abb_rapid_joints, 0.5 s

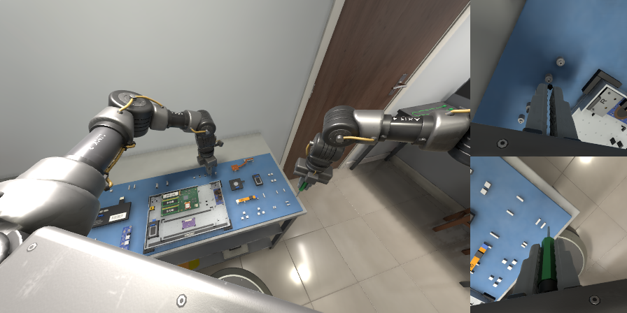R joints 98 21 -110 103 -71 3 0, 505 -160 168, 0 0 -100, -15 -99 0, 16. L joints 87 24 -119 76 -63 6 -79, 564 266 52, -6 3 -100, -68 -73 2, 5. Torso joints 801. Base. Head 14 48. Camera 127 19 695, 65 16 -74, 24 -97 0
T_ROB_R: MoveAbsJ [97.8,21.5,-110.1,103.0,-71.5,3.4,-0.5], vmax, fine, tool0;
T_ROB_R: g_MoveTo 15.6;
T_ROB_L: MoveAbsJ [86.7,24.4,-118.7,76.2,-63.5,5.8,-79.4], vmax, fine, tool0;
T_ROB_L: g_MoveTo 5.5;
Set_torso [800.8];
Set_base [0.0,0.0,0.0];
Set_head [13.9,47.9];

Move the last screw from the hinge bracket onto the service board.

T_ROB_R: g_MoveTo 0.0;
T_ROB_L: MoveAbsJ [86.0,24.2,-118.9,75.6,-62.9,5.4,-79.7], vmax, fine, tool0;
T_ROB_L: g_MoveTo 7.0;
Set_head [13.8,47.9];
